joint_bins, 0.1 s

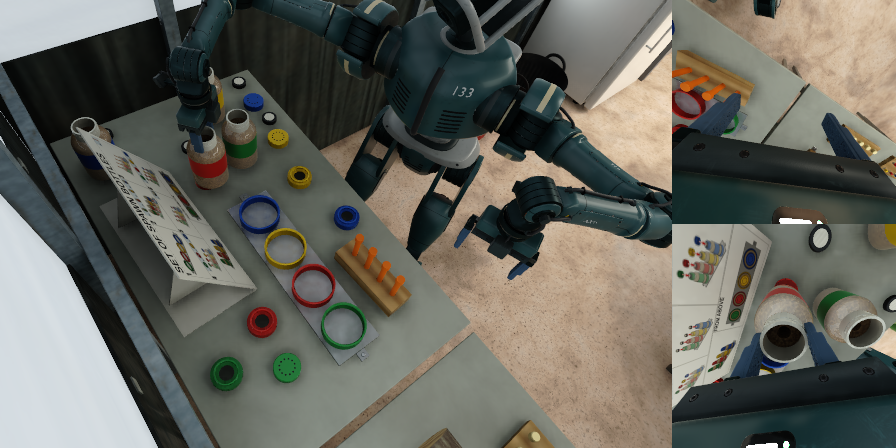R joints 122 67 -119 96 102 -91 -85, 448 -398 191, -1 -1 -100, -94 -35 1, 54. L joints 108 66 -86 119 106 -104 55, 369 278 242, 0 0 -100, 0 100 0, 110. Torso joints 353. Base. Camera 923 165 996, -49 -20 -85, -54 83 12

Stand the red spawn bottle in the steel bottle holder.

129 117 125 130 133 134 139 93 128 128 128 128 128 128 128 255 128 128 128 128
